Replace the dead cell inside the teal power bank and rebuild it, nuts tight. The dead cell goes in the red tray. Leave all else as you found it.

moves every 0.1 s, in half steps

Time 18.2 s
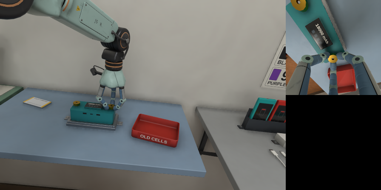C526 R482583398500600500584500554019t500481646i514509645m485508646e444495324

R498498501502382499500
R498498501500380500500i490490494
R498498501500380500500
R497498499500380500500
R497498499500382500500
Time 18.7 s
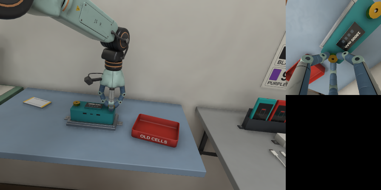C526 R482583398500600500489500599019t500481646i514509645m485508646e444495324

R497498499500380500500
R499498498500382500500
R499498498500380500500
R499498498500380500500
R499498498500380500500
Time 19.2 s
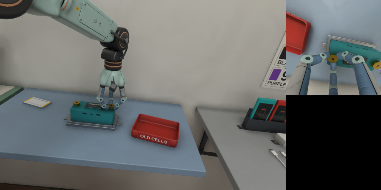C526 R482583398500600500403500522019t500481646i514509645m485508646e444495324

R501498497500380500500i491491494m511493494
R501498497500380500500t500505498i496495498m506497498
R501498497500382500500t500499500i501500500m499500500
R502498499500442500500t500497500i502501500m498501500
R500500500500538500500t500497500i503502500m497502500
